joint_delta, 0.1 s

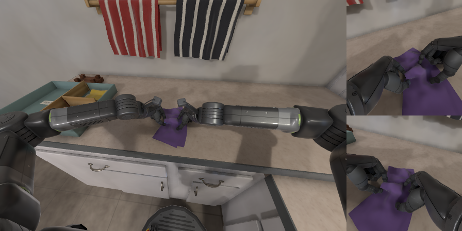R joints 93 30 -99 112 48 -55 106, 473 39 14, -2 49 -87, 100 3 0, 38, tips 16 11 125, 15 84 125, 6 44 74, -10 40 66, -21 39 59. L joints 80 54 -83 121 53 -58 85, 471 113 13, 1 -44 -90, -100 -3 1, 6, tips 17 -32 123, 16 -62 124, 6 -43 69, -10 -41 62, -22 -39 56. Torso joints 302. Base. Head 8 42. Camera 89 12 431, 71 10 -69, 14 -99 0

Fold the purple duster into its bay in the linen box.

R497499497498499500499466t500524496i502478497m500500497r500500497l500500497 L498498498497500500499504t498503501i499498501m500500501r500500502l501500501 B500500500
